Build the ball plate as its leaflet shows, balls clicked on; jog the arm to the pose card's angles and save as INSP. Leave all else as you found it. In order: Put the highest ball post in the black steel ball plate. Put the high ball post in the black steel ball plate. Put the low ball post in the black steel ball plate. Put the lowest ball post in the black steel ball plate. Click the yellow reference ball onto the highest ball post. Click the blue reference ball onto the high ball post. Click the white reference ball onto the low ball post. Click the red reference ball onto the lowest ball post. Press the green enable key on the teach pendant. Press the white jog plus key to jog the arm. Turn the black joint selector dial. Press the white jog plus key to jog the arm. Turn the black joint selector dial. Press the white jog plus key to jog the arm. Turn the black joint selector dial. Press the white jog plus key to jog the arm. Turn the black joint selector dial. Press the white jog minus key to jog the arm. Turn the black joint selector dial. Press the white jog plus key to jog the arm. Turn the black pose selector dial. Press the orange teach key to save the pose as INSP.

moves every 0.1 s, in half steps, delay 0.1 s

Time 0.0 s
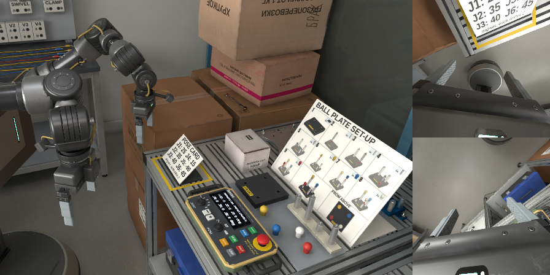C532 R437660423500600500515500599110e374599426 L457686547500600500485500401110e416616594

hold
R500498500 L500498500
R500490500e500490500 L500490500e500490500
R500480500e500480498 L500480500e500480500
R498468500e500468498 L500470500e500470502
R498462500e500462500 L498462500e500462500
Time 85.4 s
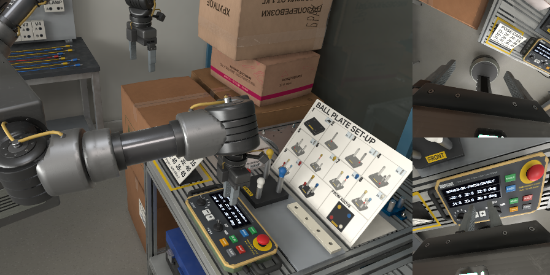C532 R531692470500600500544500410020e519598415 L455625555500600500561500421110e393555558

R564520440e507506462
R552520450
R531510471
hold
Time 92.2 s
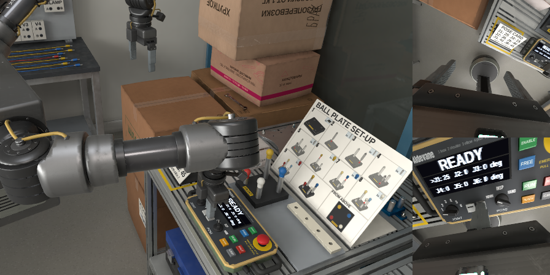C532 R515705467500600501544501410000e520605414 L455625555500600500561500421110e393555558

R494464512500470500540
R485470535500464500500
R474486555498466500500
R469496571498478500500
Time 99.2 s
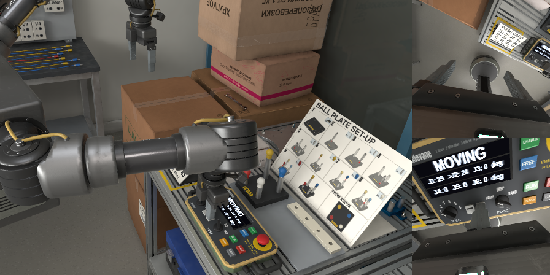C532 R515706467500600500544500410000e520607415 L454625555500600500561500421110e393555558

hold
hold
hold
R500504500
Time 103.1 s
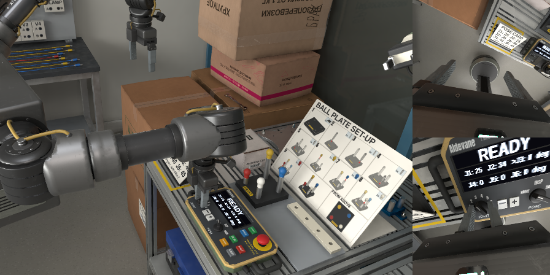C532 R508706484500600500544500410029e515609430 L455625555500600500561500421110e393555558

R500500500500518500514
R500500500500502500511
hold
hold
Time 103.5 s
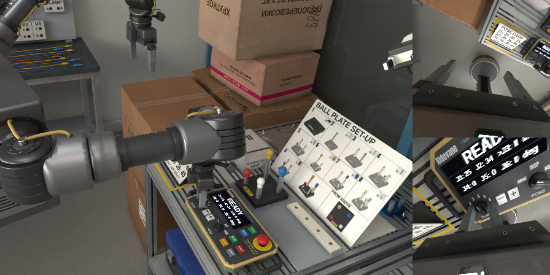C532 R508706484500600500519500402029e515611430 L455625555500600500561500421110e393555558

R500494500
R500474500e502478496
R502454494500498500500e502462490
R513460469500486500500e513464463
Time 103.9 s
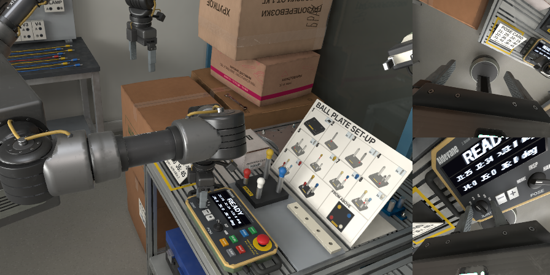C532 R508705484500600500520500402040e515609429 L455625556500600500561500421110e393555558

R524480439500472500460e520474439
R533500421500464500500
R533512425500466500500
R522524451500478502500
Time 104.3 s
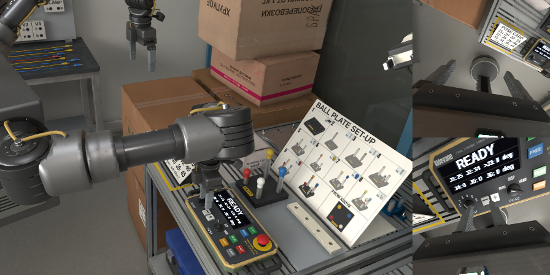C532 R513699474501600500535500406029e519603419 L454625556500600500561500421110e393555558

R507532482
R500524500
hold
hold
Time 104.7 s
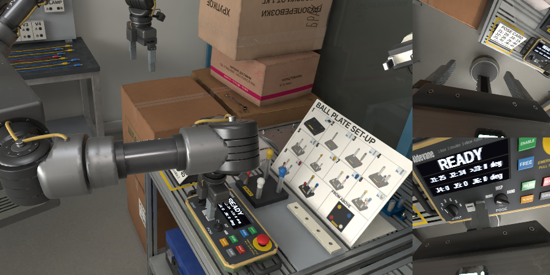C532 R515705467500600500544500410000e520606414 L455625555500600500561500421110e393555558

hold
hold
hold
R500506500
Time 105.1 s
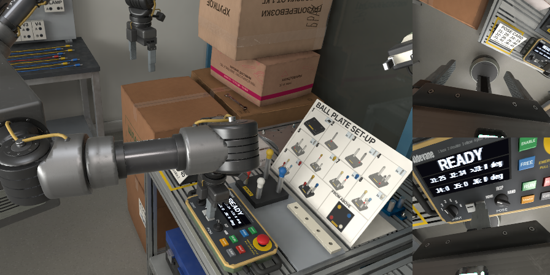C532 R515705467500600500544500410000e520606414 L455625555500600500561500421110e393555558

R500510500
R500512498
R500508500
hold
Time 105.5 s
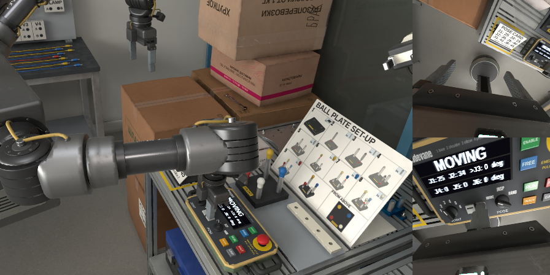C532 R515706467500600500544500410000e520607414 L455625555500600500561500421110e393555558

R500506500
hold
hold
hold
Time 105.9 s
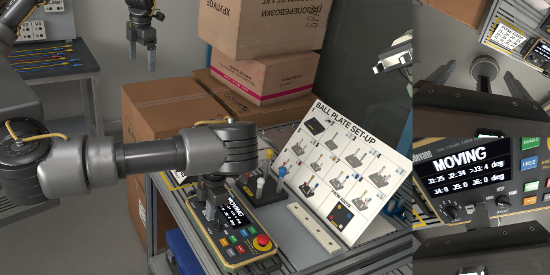C532 R515706467500600500544500410000e520608414 L454625555500600500561500421110e393555558

hold
hold
hold
hold
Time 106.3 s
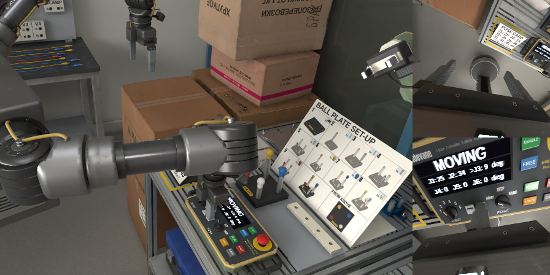C532 R515706467500600500544500410000e520608414 L454625555500600500561500421110e393555558

hold
hold
hold
hold
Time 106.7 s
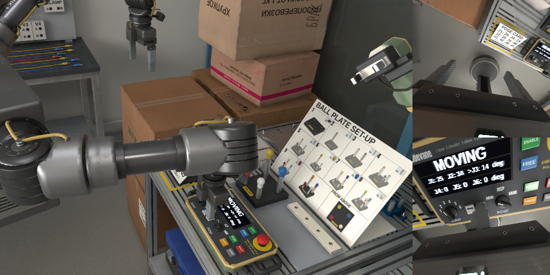C532 R515706467500600500544500410000e520608414 L454625555500600500561500421110e393555558

hold
hold
hold
hold
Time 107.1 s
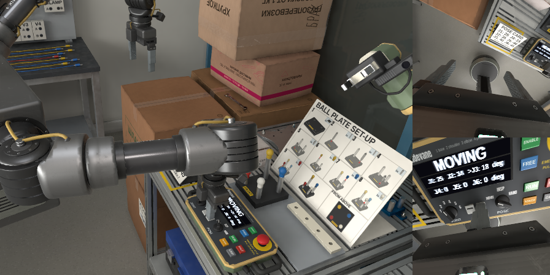C532 R515706467500600500544500410000e520608414 L454625555500600500561500421110e393555558

hold
hold
hold
hold
